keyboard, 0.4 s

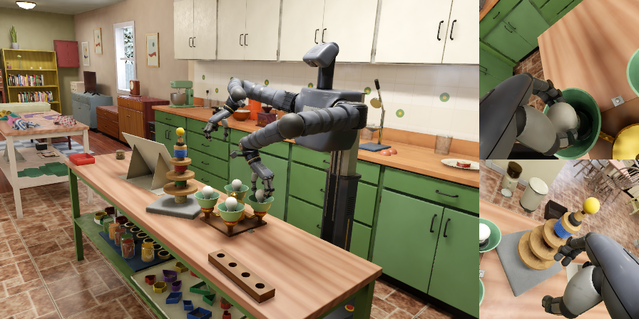R -94 333 1634, 0 100 0, -94 0 -33, 55, tips 14 12 124, 24 82 125, 6 82 125, -10 40 66, -22 39 60. L 108 526 1422, 0 100 0, -72 0 69, 39, tips 20 -20 124, 24 -74 125, 6 -74 125, -10 -41 57, -22 -42 51. Base. Camera 663, 1 26 97, 100 -3 0

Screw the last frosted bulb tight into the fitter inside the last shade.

L> z9 thumb 5 13 1 index 0 -10 1 middle -1 -9 1 ring 1 1 1
